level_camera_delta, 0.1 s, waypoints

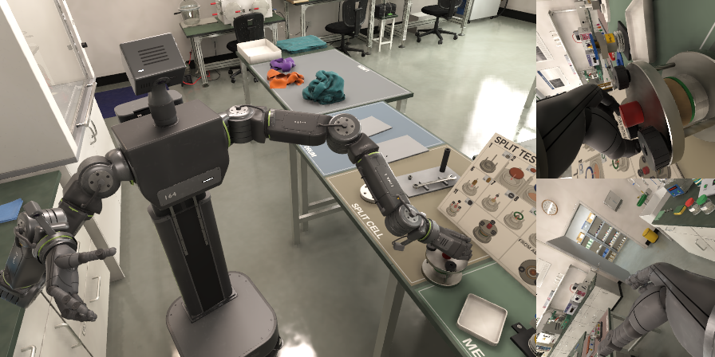R -311 443 347, 98 -4 -18, -16 27 -95, 81, tips 13 -10 103, 18 89 104, 3 90 105, -11 90 102, -24 88 86. L 461 764 639, 70 57 43, -53 0 85, 20, tips 13 -17 104, 12 -62 105, 6 -37 62, -9 -34 55, -18 -33 50. Base. Camera 852, -5 60 80, 100 8 0

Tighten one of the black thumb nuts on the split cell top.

R500500500500500500500 L499500499500487500501t500500500i500500500m500500500r500500500l500500500 B500500500
